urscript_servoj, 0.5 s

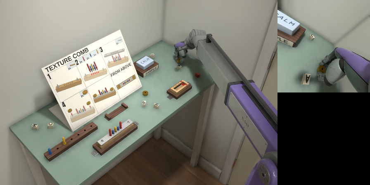R joints 43 84 323 12 -49 -21, 736 -589 25, 0 0 -100, 89 -46 0, 21, tips 15 27 122, 24 62 123, 6 64 123, -8 30 75, -17 31 66. Torso joints 664. Base. Camera 115 638 1030, 43 -59 -68, -81 -59 0
servoj([0.7584, 1.4745, 0.323, 0.2130, -0.8583, -0.3686])
rq_move(198)
set_thumb([0.015, 0.027, 0.122])
set_index([0.024, 0.062, 0.123])
set_middle([0.006, 0.064, 0.123])
set_ring([-0.008, 0.030, 0.075])
set_little([-0.017, 0.031, 0.066])
set_torso([0.664])
set_base([0.000, 0.000, 0.0000])

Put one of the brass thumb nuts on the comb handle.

servoj([0.7588, 1.5031, 0.320, 0.2080, -0.8871, -0.3612])
rq_move(239)
set_thumb([0.016, 0.038, 0.119])
set_index([0.023, 0.057, 0.122])
set_middle([0.006, 0.059, 0.121])
set_ring([-0.008, 0.028, 0.067])
set_little([-0.015, 0.031, 0.059])
